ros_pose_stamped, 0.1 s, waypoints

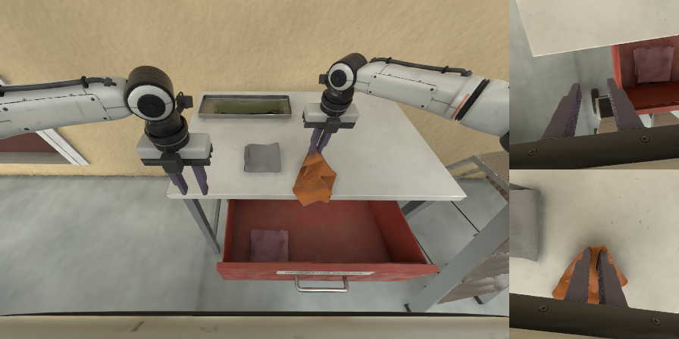R 582 -194 873, 8 1 -100, -1 -100 -1, 12. L 409 152 912, 0 0 -100, 0 -100 0, 41. Base. Head 0 52. Camera 145 0 1329, 62 0 -79, 0 -100 0
right_pose: {position: {x: 0.5819, y: -0.1939, z: 0.8726}, orientation: {x: -0.999, y: 0.005, z: -0.039, w: 0.003}}
right_gripper: {position: 0.0121}
left_pose: {position: {x: 0.4093, y: 0.1519, z: 0.9123}, orientation: {x: 1.000, y: -0.002, z: -0.002, w: 0.002}}
left_gripper: {position: 0.0407}
base: {forward: 0.0000, left: 0.0000, turn_left: 0.000}
head: {pan: 0.002, tilt: 0.907}

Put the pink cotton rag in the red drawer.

right_pose: {position: {x: 0.5975, y: -0.1969, z: 0.8656}, orientation: {x: -1.000, y: 0.005, z: -0.027, w: 0.004}}
right_gripper: {position: 0.0067}
left_pose: {position: {x: 0.4091, y: 0.1516, z: 0.9120}, orientation: {x: 1.000, y: -0.002, z: -0.003, w: -0.002}}
base: {forward: 0.0001, left: 0.0000, turn_left: 0.000}
head: {pan: 0.002, tilt: 0.908}
